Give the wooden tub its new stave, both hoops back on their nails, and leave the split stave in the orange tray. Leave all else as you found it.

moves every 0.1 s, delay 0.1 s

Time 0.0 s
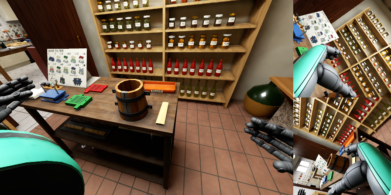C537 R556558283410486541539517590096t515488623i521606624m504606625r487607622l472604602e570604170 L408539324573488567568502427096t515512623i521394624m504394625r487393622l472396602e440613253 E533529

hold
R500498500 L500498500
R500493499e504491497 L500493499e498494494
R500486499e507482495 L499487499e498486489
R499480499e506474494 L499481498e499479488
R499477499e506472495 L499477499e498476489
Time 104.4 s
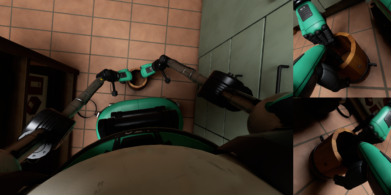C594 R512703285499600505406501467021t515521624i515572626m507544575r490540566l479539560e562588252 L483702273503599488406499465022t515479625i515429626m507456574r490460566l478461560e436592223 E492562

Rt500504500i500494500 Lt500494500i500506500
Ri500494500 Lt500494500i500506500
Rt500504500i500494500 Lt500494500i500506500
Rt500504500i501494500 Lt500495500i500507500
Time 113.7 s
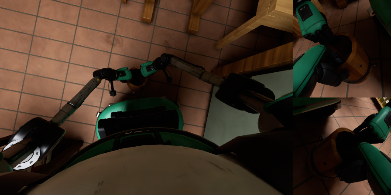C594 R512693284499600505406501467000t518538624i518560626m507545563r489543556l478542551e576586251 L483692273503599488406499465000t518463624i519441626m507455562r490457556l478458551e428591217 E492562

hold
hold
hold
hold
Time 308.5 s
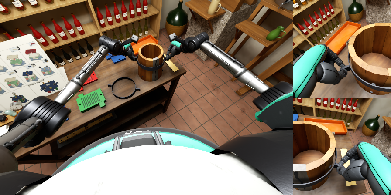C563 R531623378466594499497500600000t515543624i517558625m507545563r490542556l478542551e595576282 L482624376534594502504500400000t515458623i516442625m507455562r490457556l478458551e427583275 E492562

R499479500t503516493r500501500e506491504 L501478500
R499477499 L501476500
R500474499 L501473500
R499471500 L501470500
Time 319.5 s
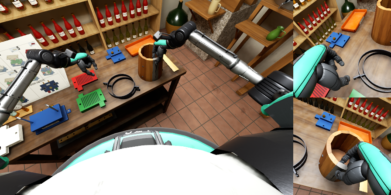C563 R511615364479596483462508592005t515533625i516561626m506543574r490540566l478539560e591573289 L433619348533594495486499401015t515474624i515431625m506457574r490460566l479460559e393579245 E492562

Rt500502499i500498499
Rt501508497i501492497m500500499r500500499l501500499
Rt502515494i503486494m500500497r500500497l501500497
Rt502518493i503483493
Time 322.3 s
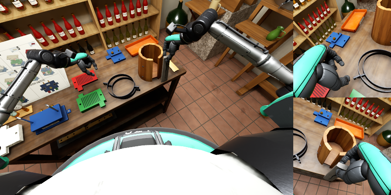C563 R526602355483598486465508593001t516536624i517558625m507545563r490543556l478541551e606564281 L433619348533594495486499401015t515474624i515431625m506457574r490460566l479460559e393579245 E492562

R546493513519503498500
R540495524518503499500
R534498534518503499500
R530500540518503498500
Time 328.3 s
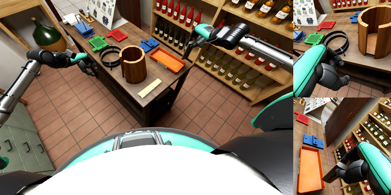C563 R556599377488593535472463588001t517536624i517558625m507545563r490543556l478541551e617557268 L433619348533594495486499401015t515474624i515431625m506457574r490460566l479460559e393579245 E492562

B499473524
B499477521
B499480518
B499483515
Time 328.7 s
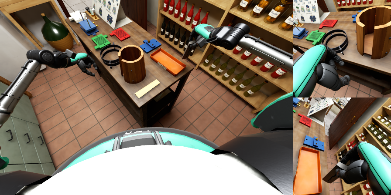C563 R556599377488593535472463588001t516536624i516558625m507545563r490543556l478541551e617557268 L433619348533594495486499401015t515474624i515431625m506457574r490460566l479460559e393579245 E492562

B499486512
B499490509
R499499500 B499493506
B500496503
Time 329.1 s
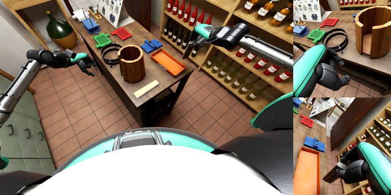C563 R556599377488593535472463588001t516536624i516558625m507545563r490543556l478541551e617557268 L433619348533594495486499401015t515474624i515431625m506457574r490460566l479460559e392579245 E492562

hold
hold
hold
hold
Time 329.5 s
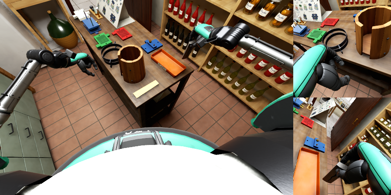C563 R556599377488593535472463588001t516536624i516558625m507545563r490543556l478541551e617557268 L433619348533594495486499401015t515474624i515431625m506457574r490460566l479460559e393579245 E492562

hold
R499500501500502501500
R496500503499504503500
R492499506499508507500
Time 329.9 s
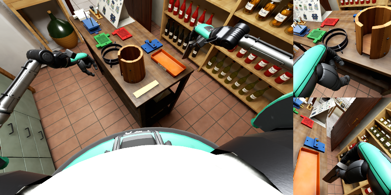C563 R556599377488593535473463589001t516536624i516558625m507545563r490543556l478541551e617557269 L433619348533594495486499401015t515474624i515431625m506457574r490460566l479460559e393579245 E492562

R490499508498511509500
R488500510498514511500
R487499511498515511500
R486500511498515512500
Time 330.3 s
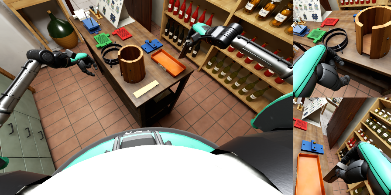C563 R552599380482592535490463592001t516536624i516558625m507545563r490543556l478541551e613564270 L433619348533594495486499401015t515474624i515431625m506457574r490460566l479460559e393579245 E492562

R486499510498515512500t500516494
R486500510497515511500
R486500510497515511500
R486500511498515511500
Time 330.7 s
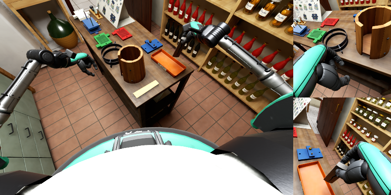C563 R546599384474590536515467593001t515536624i516558625m507545563r490543556l478541551e604573274 L433619348533594495486499401015t515474624i515431625m506457574r490460566l479460559e393579245 E492562

R487500510498515512500
R487499510498515512500
R486500510498515511500
R486501510498515511500
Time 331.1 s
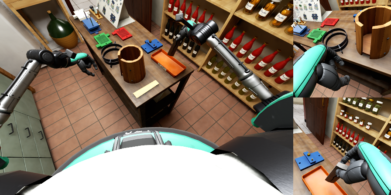C563 R541599389467586539539475588001t515536624i516558625m507545563r490543556l478541551e594581277 L433619348533594495486499401015t515474624i515431625m506457574r490460566l479460559e393579245 E492562

R487502510498515512500
R487504509498515512500
R488505509498515511500e476506509
R488507508498514511500
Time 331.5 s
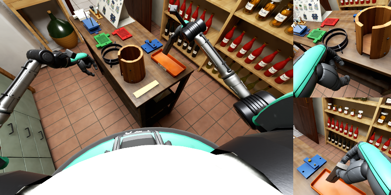C563 R535600393462581544560486579001t515536624i516558625m507545563r490543556l478541551e583586281 L433619348533594495486499401015t515474624i515431625m506457574r490460566l479460559e393579245 E492562

R490508507498513510500
R492506505498510508500
R495504504499506505500
R498502502499503502500
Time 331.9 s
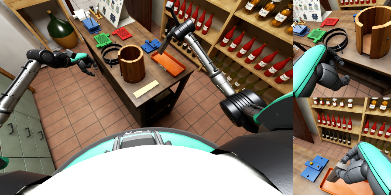C563 R531603396458577548574498567001t514536624i516558625m507545563r490543556l478541551e574588283 L433619348533594495486499401015t515474624i515431625m506457574r490460566l479460559e393579245 E492562

hold
hold
R500499499
hold
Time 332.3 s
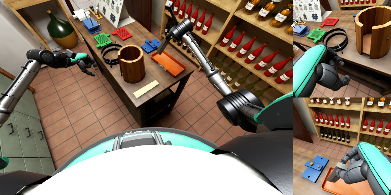C563 R531604397458577549576500565001t514536624i516558625m507545563r490543556l478541551e572588284 L433619348533594495486499401015t515474624i515431625m506457574r490460566l479460559e393579245 E492562

R500502500t503515495
R500506500
R499514499
R499522499501500501500
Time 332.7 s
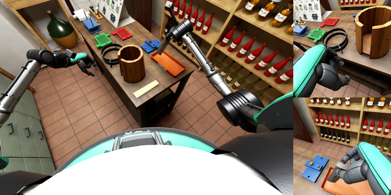C563 R531605397458577549576500565001t515536624i516558625m507545563r490543556l478541551e572588284 L433619348533594495486499401015t515474624i515431625m506457574r490460566l479460559e393579245 E492562

R499525499
R499521499
R502516496499500499500
R507513491498500498500
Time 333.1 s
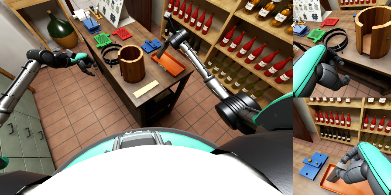C563 R530613397458576549576500565001t515536624i516558625m507545563r490543556l478541551e571590281 L433619348533594495486499401015t515474624i515431625m506457574r490460566l479460559e393579245 E492562

R513511487497500497500
R515514483495500496500
R515517483493500495500
R513518484493500494500e511499494
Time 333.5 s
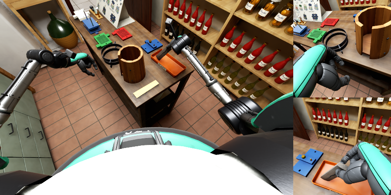C563 R534618392461580546576500565001t516536624i516558625m507545563r490543556l478541551e575591278 L433619349533594495486500401015t515474624i515431625m506457574r490460566l479460559e393579246 E492562

R512517486492500493500
R512518486492500492500
R511519487491500492500
R510521488490500492500
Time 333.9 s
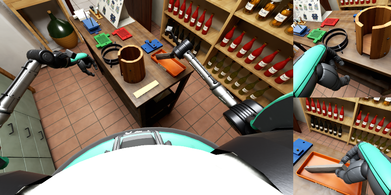C563 R540626385468587538576500565001t516536624i516558625m507545563r490543556l478541551e578591276 L433620348533594495486499401015t515474624i515431625m506457574r490460566l479460559e393579245 E492562

R509521491490500492500
R507523492490500492500
R506524494490500491500
R504525495490500491500
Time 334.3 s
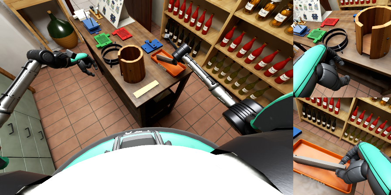C563 R544635381478594525576500565001t516536624i516558625m507545563r490543556l478541551e577591277 L433619348533594495486499401015t515474624i515431625m506457574r490460566l479460559e393580245 E492562

R504523497491500493500
R504522497491500496500
R504516500491500501500
R504511501490500506500
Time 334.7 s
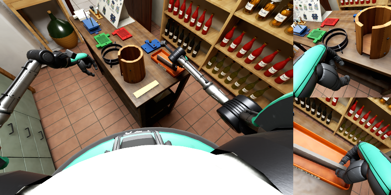C563 R546645379487598512576502565001t516536624i516558625m507545563r490543556l478541551e573590280 L433619348533594495486499401015t515474624i515431625m506457574r490460566l479460559e393580245 E492562

R504505503490500509500
R504503503490500511500
R503503502492500509500
R502503501494500507500
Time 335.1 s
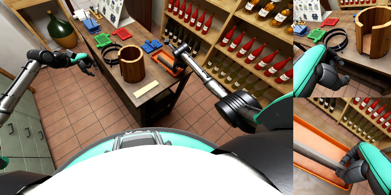C563 R547648379477597499575519564001t516536624i516558625m507545563r490543556l478541551e571588284 L433619349533594495486499401015t515474624i515431625m506457574r490460566l479460559e393580245 E492562

R501503501496500504500
hold
hold
R500502499
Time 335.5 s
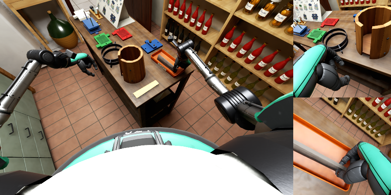C563 R547648380469595493573528563001t516535624i516557625m507545563r490543556l478541551e571587286 L433619349533594495486499401015t515474624i515431625m506457574r490460566l479460559e393580245 E492562

hold
Rt500512496i502488495 Lt500504500i500497500
Rt500504499i501496499 Lt500509500i500491500
Rt500499500i500501500 Lt500514500i500486500
Rt500499500i500501500 Li500489500
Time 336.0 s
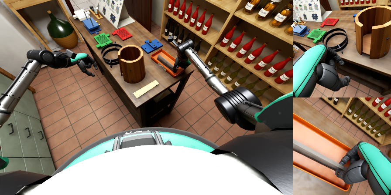C563 R547648379470595493573528563002t516535624i516557625m507545563r490543556l478541551e571587286 L433619349533594495486499401020t515478624i515428625m506457574r490460566l479460559e393580245 E492562

Rt500498500i499502500
Rt500498500i499502500
Rt500495500i499506500m500499502r500499501l500499501
Rt500490500i500511500m500501504r500499502l500499504
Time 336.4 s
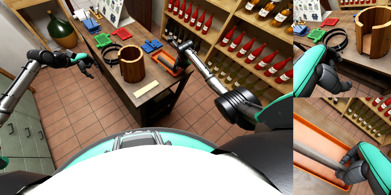C563 R547649379470595493573528563005t516532625i516560625m507545563r490543556l478541551e571587285 L433619348533594495486499401036t515489624i515418625m506457574r490460566l479460559e393580245 E492562

Ri500510500m500500505r500498506l500499503
Rm500497505r500499504l501499506
Rm500498506r500499506
Rm500499505r500499505l501499504
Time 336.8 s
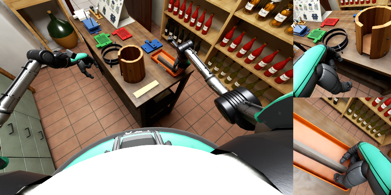C563 R547649379470595493573528563020t516523625i515570625m507545568r490541560l478540555e571587285 L433619348533594495486499401037t515489624i515418625m506457574r490460566l479460559e393580245 E492562

Rm499501504l500500502 L501500499
R500499500l500500501 L505500494500498500500
R501497500r500500501 L511500487500495500500
R501494500t499500500m500500501 L521500475500491500500
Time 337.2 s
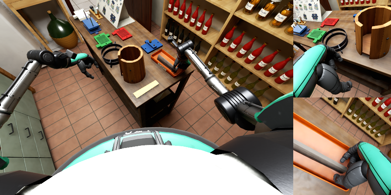C563 R547649379470595493573528563020t516522625i515571625m506544573r490540565l479539559e571587285 L434620348533594495487499401037t515489624i515417625m506457574r490460566l479460559e393580244 E492562

R502492500 L530500466500487500500
R502489500 L538502463500485500500
R502486500e507497501 L542504467500484500500
R502485500 L546508478500484500500
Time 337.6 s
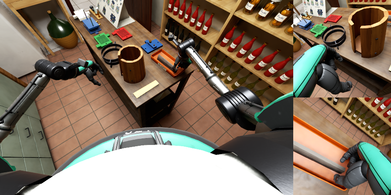C563 R548646379470595493573528563020t515522625i516571625m506544574r490540566l479539559e572587285 L444620336533594501504500400037t515489624i515417625m506457574r490460566l479460559e393582234 E492562

R502484501 L548512489500484500500
R503483502 L550516500500483500500
R503482502 L552519507500483500500
R503484501 L553520512500484500500
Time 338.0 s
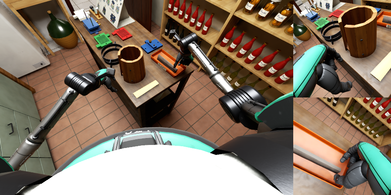C563 R548640380470595493573527563020t515522625i516571625m506544574r490540566l479539559e574586286 L463624331533594509527500404037t515489624i515417625m506457574r490460566l479460559e407594232 E492562

R502486500 L553520513500484501500
R501492500 L552520513500484501500e550511522
L548518512501485501500e535502529
L536514509501489500500e520497528
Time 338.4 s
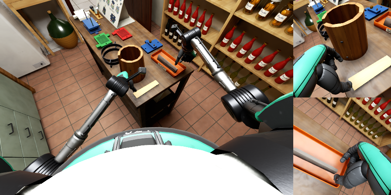C563 R549634380470595493573527563020t515522625i516571625m506544574r490540566l479539559e575585286 L484632336530594516548499413037t515489624i515417625m506457575r490460566l479460559e430602238 E492562

L522508506501493500500e514497518
L510504502500496500500e508499508
hold
L500500500
